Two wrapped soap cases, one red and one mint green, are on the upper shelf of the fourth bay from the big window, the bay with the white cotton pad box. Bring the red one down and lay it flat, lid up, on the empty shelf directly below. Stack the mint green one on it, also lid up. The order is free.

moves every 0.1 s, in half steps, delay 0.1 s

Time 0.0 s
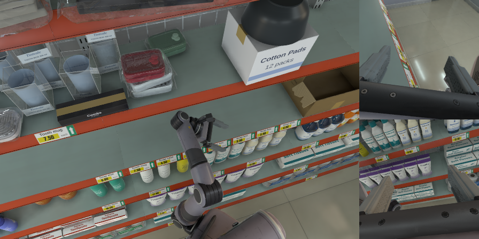C560 R663776276467535588594509532094e672824204 L548746372587548489483509402094e524726310

hold
L493500503500496500500
L482500506501492498500
L464500509499482497500e499500497
L443500512499474497500e502500497
L423498514500464496500e502500497
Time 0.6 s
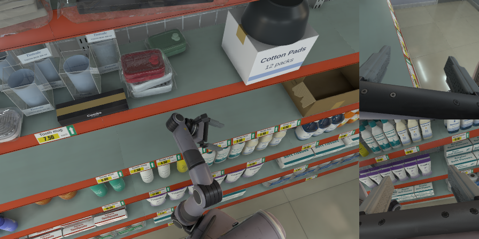C560 R663776276467535588594509532094e672824204 L541746374588547500495509401094e524726310

L405496514501458494500e495498497
L396494516501454494500e491498499
L393496519501452494500e486496503
L390496519501450494500e484496504
L386494517503450495500e482496506
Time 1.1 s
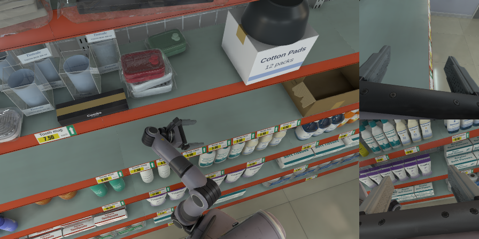C560 R663776276467535588594509532094e672824204 L514744378583541537536510407094e521725310

L388488514503448495500e486498503
L389482510503444495500e490498501
L392468500502442497500e503500499
L395454488502438497500e515504509
L410440475503438495500e530510520
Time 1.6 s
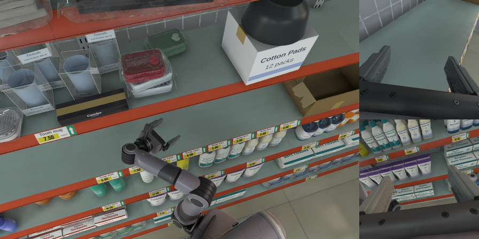C560 R663776276467535588594509532094e672824204 L484737379555536575578509438094e520725311

L429428464503442495500e533510515
L446418453502446497500e532510513
L461414446500450496500e528508508
L476412443500456496500e521506496
L489412442500462496500
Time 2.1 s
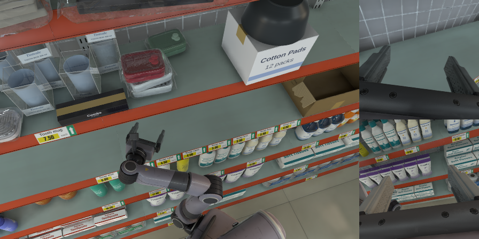C560 R663776276467535588594509532094e672824204 L471717367516534593598506481094e527727313

L494412438500464496500
L494412438500466496500
L495414439500466496500
L496418441500466496500
L496428449500470496500
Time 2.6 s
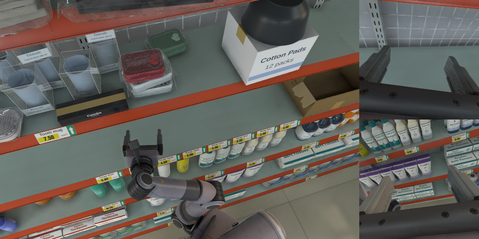C560 R663776276467535588594509532094e672824204 L469694350487534593599502513094e526726308

L495440457502476497500
L495458469502484497500
L498474480501490498500
L501486491
hold
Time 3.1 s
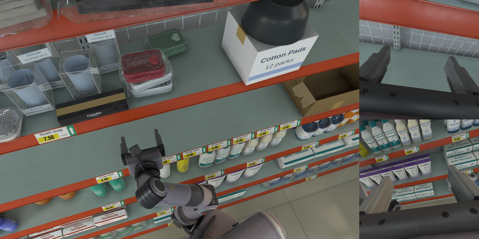C560 R663776276467535588594509532094e672824204 L469683343475534591596500527094e520725305

hold
hold
R500496500 L500498500
R500488500e500488500 L500488500e503488502
R500476500e499476502 L500476500e503476502
R500466500e499466502 L500466500e505464503
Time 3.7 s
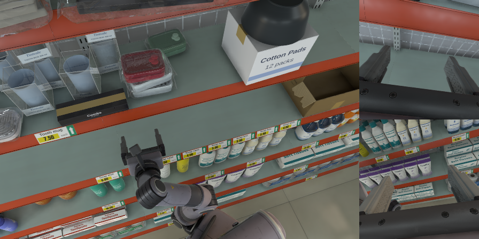C560 R663774276467535588594509532094e672821203 L469681343475534591596500526094e520722305

R500456500e500456500 L500456500500498500500e500458500
R500446500e502446497 L500446500e489454498
R500448500e502448497 L497448501e487456499
R500454500e501454498 L498454499e495458501
R500458500e500458500 L500456500e500458500
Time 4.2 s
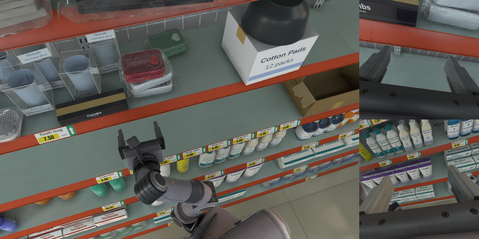C560 R663761276467535588594509532094e672808203 L469669343474534590596500527094e518710305

R500458500e500460500 L502458501e502458501
R500460500e499462502 L500460500e504458498
R500460500e500460500 L500460500e504458498
R500458500e500458500 L501458498e500458500
R500458500e500456500 L500456500e496458502
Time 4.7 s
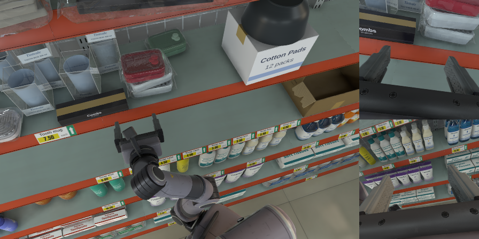C560 R663750276467535588594509532094e672797203 L469658343474534591596500527094e519699305

R500458500e500458500 L499458502e499458502
R500460500e500460500 L500460500e503458499
R500460500e500460500 L501458498e503458499
R500456500e500456500 L500456500e500456500
R500458500e500458500 L499458502e501456498
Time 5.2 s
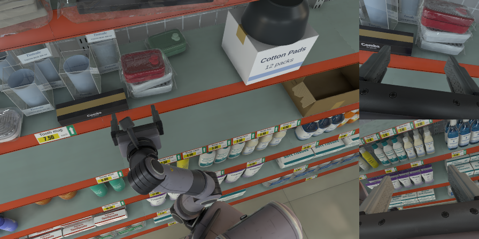C560 R663739276467535588594509532094e672786203 L469647343474534591596500527094e518688305

R500460500e499460502 L500462500e504458498
R500466500e498466503 L501466498e509460501
R500476500e497476505 L500474500e514466504
R500488500 L499488502e510480503
hold
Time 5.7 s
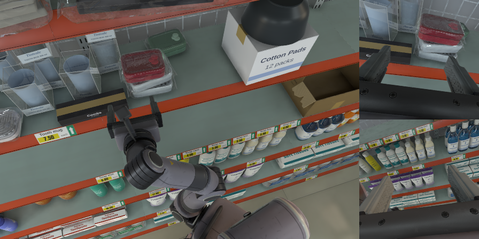C560 R663730276467535588594509532094e671779204 L469638343474534591596500527094e521679305

hold
hold
hold
L509498508500496500500
L522496518500492500500
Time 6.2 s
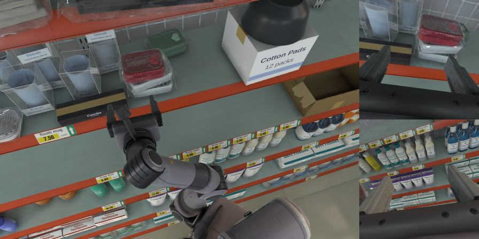C560 R663730275467535588594509532094e672779204 L469638343474534591596500527094e521679305

L539496533500486500500
L546498547498480499500
L550506568492478498500
L547514580489480495500
L539516578489486495500
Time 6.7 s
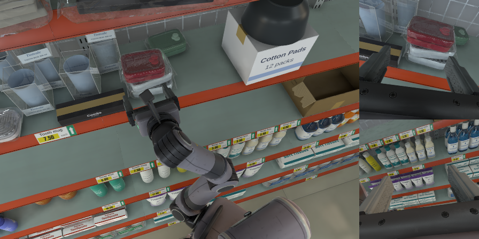C560 R663730275467535588594509532094e672779204 L480639355461538584591500542094e532683316

L530514563493490496500
L519510542495494497500
L512506523497496498500
L505504510
hold
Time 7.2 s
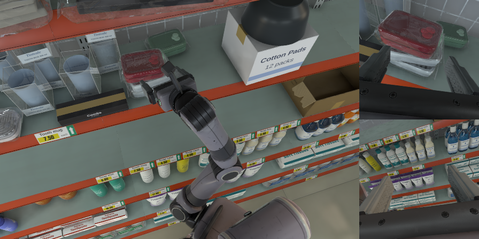C560 R663730276467535588594509532094e672779204 L486642368456544579587500549094e534686322

hold
hold
L488504509
L476506516
L468510522500504500500
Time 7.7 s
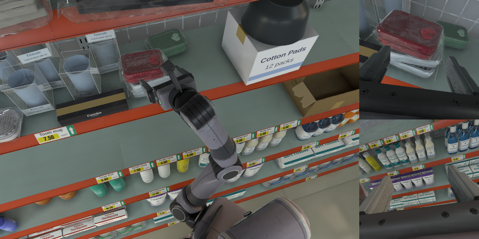C560 R663730275467535588594509532094e672779204 L484642369456543579587500548094e534686323

L466510521500508500500
L467506512500514500500
L470502503500518500500
L472500497500524500500
L475500494500528500500
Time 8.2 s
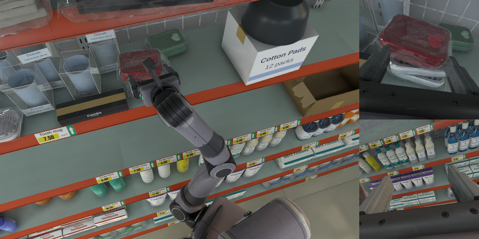C560 R663730275467535588594509532094e672779204 L475644372468543584593500536094e527683322

L475500494500530500500
L476500493500528500500
L485500491500520500500
L495500485500510500500
L507498476500500500500
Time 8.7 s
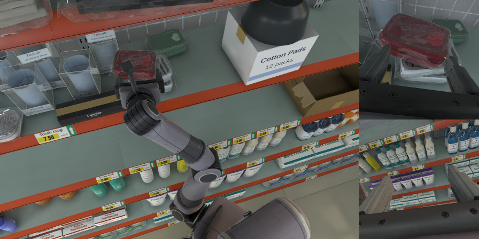C560 R663730275467535588594509532094e672779204 L470644370485544589599500516094e518680318

L513496471502488501500
L518490478502470501500
L522486490503454502500
L525486501503444502500
L527486505505440503500
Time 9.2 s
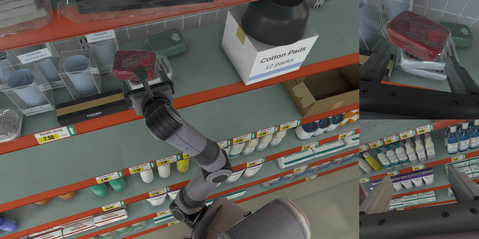C560 R663730276467535588594509532094e672779204 L475641365459541582590500544094e529683321

L527490509505440503500
L529494518506442506500
L532500529506442506500
L533506534505442508500
L530508535505446508500
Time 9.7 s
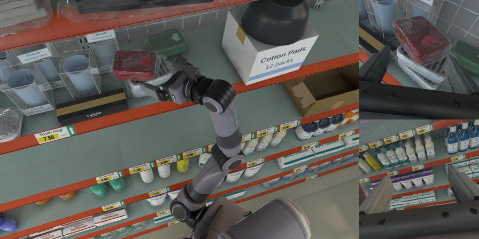C560 R663730275467535588594509532094e672779204 L483640370424536555558500581094e537690331

L529508534503452507500
L520504521502466504500
L512504512502478504500
L505502503
L502500504500498500500
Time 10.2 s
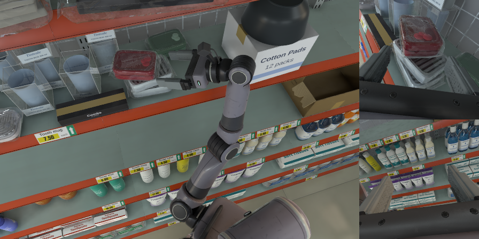C560 R663730275467535588594509532094e672779204 L488642376409530527528500596094e535694341

hold
hold
L490504505500496500500
L478506513500490500500
L464510520500484500500
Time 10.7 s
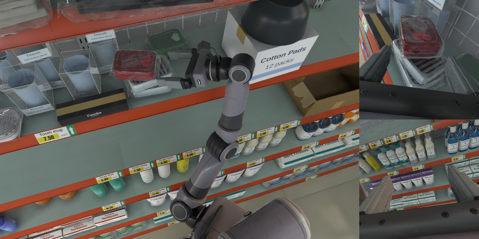C560 R663730275467535588594509532094e672779204 L487642377408530525526500597094e534694341

L456510522499482502500
L457508516501484503500
L466504510501490503500
L469502505500492500500
L468502502500494500500
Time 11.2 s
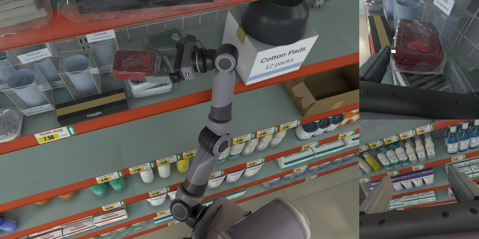C560 R663730276467535588594509532094e672779204 L477644381405529513514500599094e528695346

L469502500500496500500
L478502501500496500500
L490500501
hold
hold
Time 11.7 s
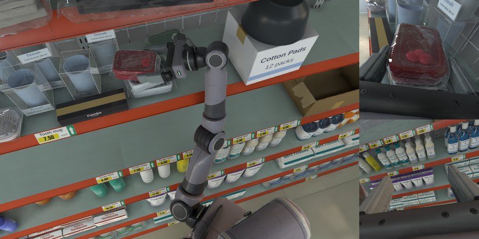C560 R663730275467535588594509532094e672779204 L471644381405530509510500600094e524694348

hold
L500500500500500500494
hold
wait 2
L500500500500500500494
hold
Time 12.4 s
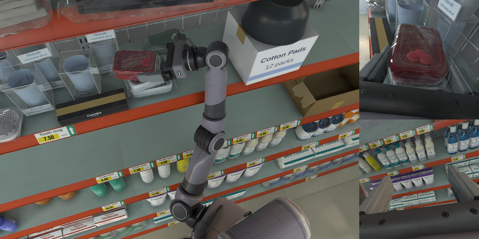C560 R663730275467535588594509532094e672779204 L471644381405530509510500600088e524694348

L500496500500500500494
L501488498500502500500
L502484492500506500500
L508486484500512500500
L516488477502518501500
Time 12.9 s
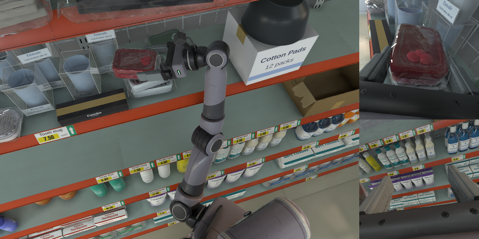C560 R663730275467535588594509532094e672779204 L472642380405530513514500599088e523692345

L520492475499520502500
L516494477499516502500
L510496483500510500500
L505498491500506500500
hold
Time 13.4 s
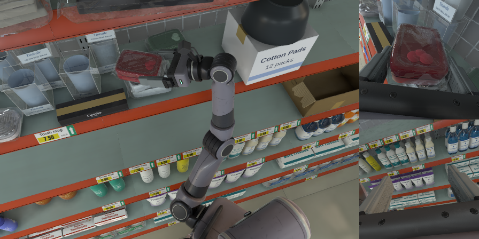C560 R663730275467535588594509532094e672779204 L475640375408529525527500596088e531694343

hold
hold
L502498485500492500500
L505496468500484500500
L510494450500474500500
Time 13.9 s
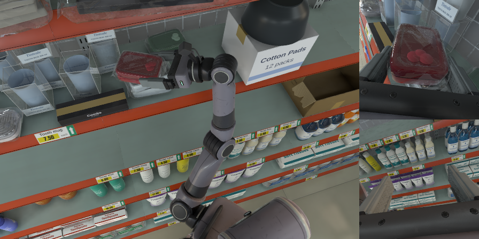C560 R663730276467535588594509532094e672779204 L476640373407529522523500597088e531694343

L511492436500468500500
L511490427500462500500
L514494424501460498500
L521508424501460498500
L530524424500462500500
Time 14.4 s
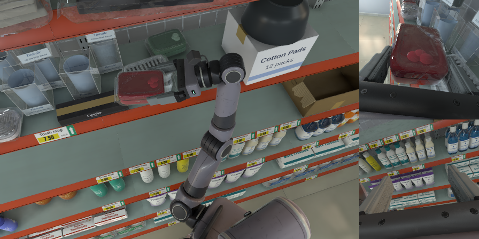C560 R663730275467535588594509532094e672779204 L479639353405530489489499599088e530693342

L543552433500466500500
L551578442500472500500e559586561
L552594457498480499500
L549602466498484499500
L548604475501490498500
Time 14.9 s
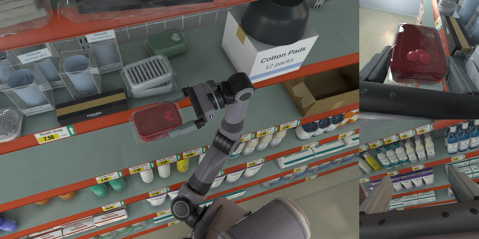C560 R663730276467535588594509532094e672779204 L491659339410529468467500594088e544715356

L546606481501494498500
L546608486501496498500
L543606491
L544608494
L542608497499500497500
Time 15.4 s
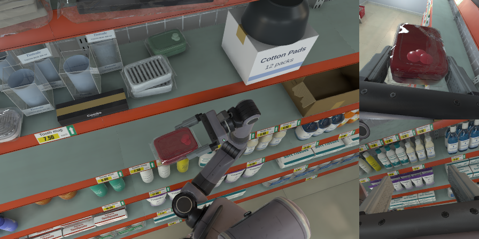C560 R663730276467535588594509532094e672779204 L503687336411530466464499593088e555742359

L539608501499502497500
L535608505502504497500
L529608513501506498500
L524610519501508498500
L515608530501514498500
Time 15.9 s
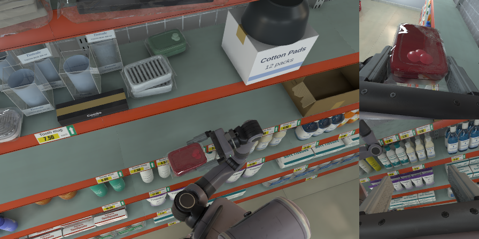C560 R663730275467535588594509532094e672779204 L511716338410531470468500595088e557771354

L505606543501518498500e475596475
L491598558499524497500e467590477
L475586572501528498500e467576477
L458568584501534498500e482560468
L447554592500536500500e480548476
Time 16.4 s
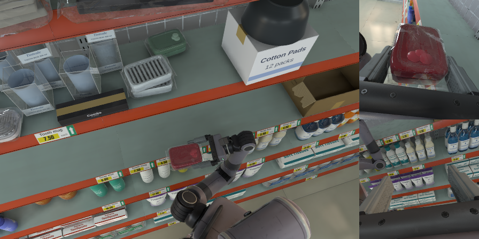C560 R663730276467535588594509532094e672779204 L509739351406532487487500599088e551790349

L441544597500538500500e486536477
L441538597500538500500e490528478
L446534589500536500500e488524486
L453532577500532500500
L466530556502522501500
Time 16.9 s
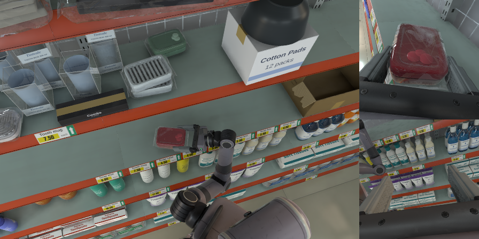C560 R663730275467535588594509532094e672779204 L493751377408533520521500598088e546801343

L481530535502514501500
L492528516
L497526505
L499522502
L500518500500500500510
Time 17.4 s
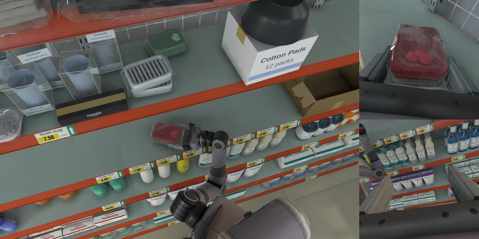C560 R663730276467535588594509532094e672779204 L490759382409532526527500596088e542807339

hold
hold
L500500500
hold
hold
L512492496
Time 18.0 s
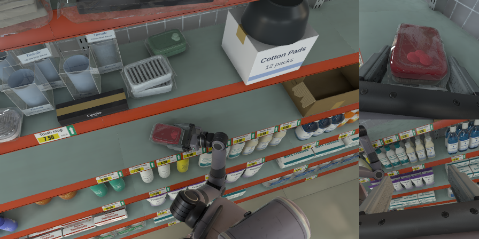C560 R663730275467535588594509532094e672779204 L490760382409532526527500596094e542808338

L526486492
L540478489
L545474488
L541468483
L531460477
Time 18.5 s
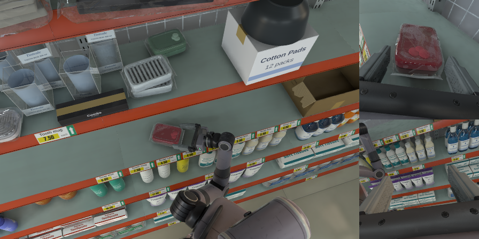C560 R663730276467535588594509532094e672779204 L498755379409532526527500596094e548803338

L508446467500498500500
L488434458500496500500
L475422449500496500500
L469414444498496499500e525424543
L468410441500494500500e509414559
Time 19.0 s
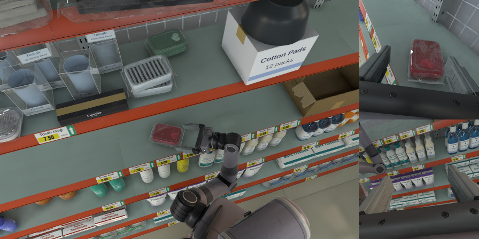C560 R663730276467535588594509532094e672779204 L499740370409532525526500597094e554793343

L468408441500494500500e501408564
L467408442e508402549
L468406441499496502500
L472408443499494502500
L472408446497496501500
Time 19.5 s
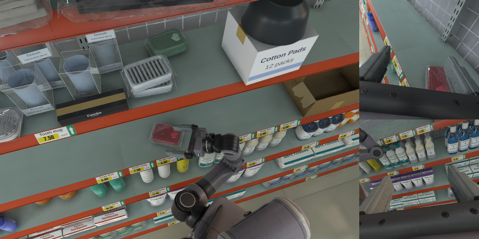C560 R663730275467535588594509532094e672779204 L489713353408533521522500598094e558761356

L475404452495498501500
L478400456493498503500
L484396465489498503500
L490392475484502504460e483398485
L502392489478504505460
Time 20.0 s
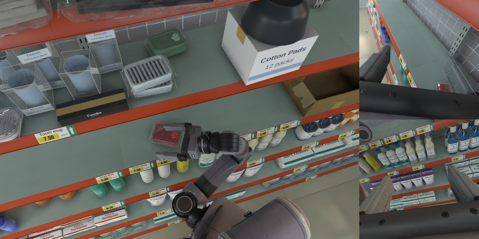C560 R663730276467535588594509532094e672779204 L484687342407533517520507598094e557731354

L512394507474506505460
L528402531466510505500
L539410552461514507460
L546424570460520508482
L548436583460526508500
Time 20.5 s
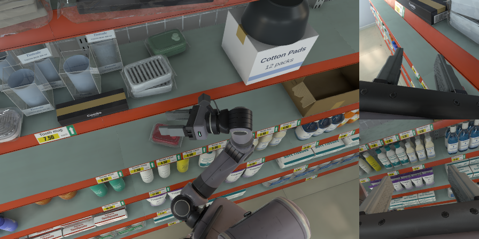C560 R663730275467535588594509532094e672779204 L490661348407533515527536589054e552712346

L546446594463532508500
L544458601468540506500
L536472606476546504500
L532484609482550503500
L526494607487552502500
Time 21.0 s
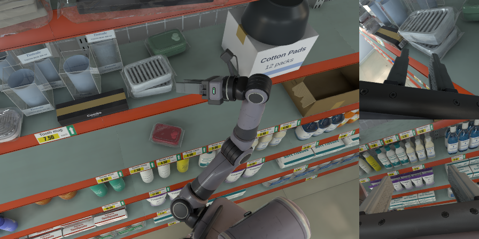C560 R663730275467535588594509532094e672779204 L501649372413534535549561562036e546700340

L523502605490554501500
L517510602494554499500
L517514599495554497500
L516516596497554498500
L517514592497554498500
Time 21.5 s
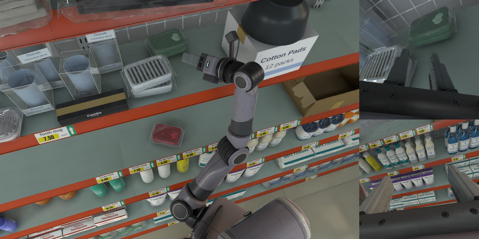C560 R663730275467535588594509532094e672779204 L506650396435538566570565531036e543698339

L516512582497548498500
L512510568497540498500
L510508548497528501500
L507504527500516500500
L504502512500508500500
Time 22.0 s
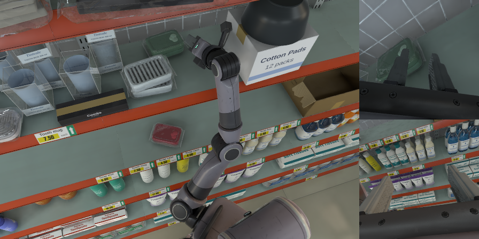C560 R663730276467535588594509532094e672779204 L510653416466541584576565499036e537696341

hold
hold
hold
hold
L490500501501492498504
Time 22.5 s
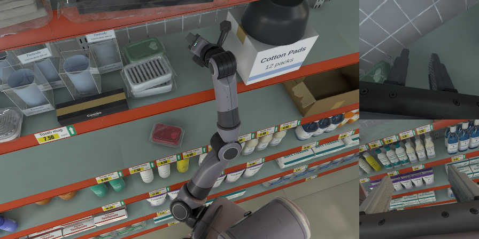C560 R663730276467535588594509532094e672779204 L510653417468541585576564497036e537696341

L476502502501484494500
L463502503502476489500
L456502503503472488500
L450502502503468488500
L450504502503468488500
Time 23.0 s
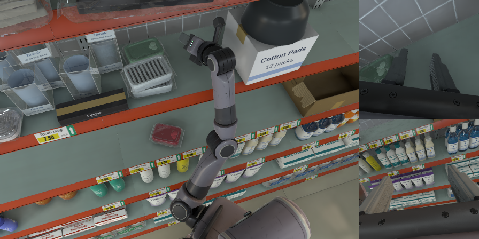C560 R663730275467535588594509532094e672779204 L502653417456543579580559513040e531695344

L446506500503468488500
L444508496503470488500
L449508492503476488500
L457508490501484491500
L470510491499492495500
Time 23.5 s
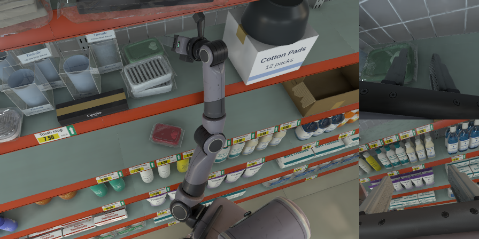C560 R663730276467535588594509532094e672779204 L488655417442547567580549535040e522693346

L482512496499496497500
L490512501
L495510501
L497506501
hold
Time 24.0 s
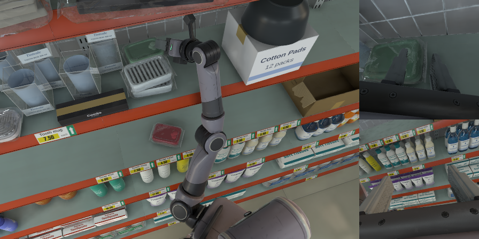C560 R663730275467535588594509532094e672779204 L484657416441548565579548537040e525695348

hold
L507506504498502499500
L518506509498504499500
L537506513500512500500
L551506517502522501500
L558506517502524501500
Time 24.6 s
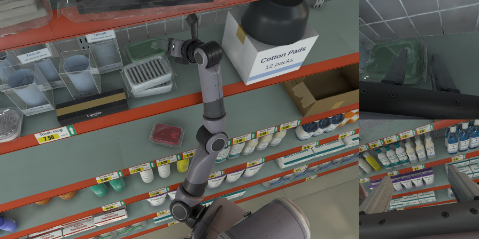C560 R663730275467535588594509532094e672779204 L489657417444547568581549533041e529696347

L558506517501524498500
L560506518501522498500
L556504515500520500500
L547504512500516500500
L531502510499514502500
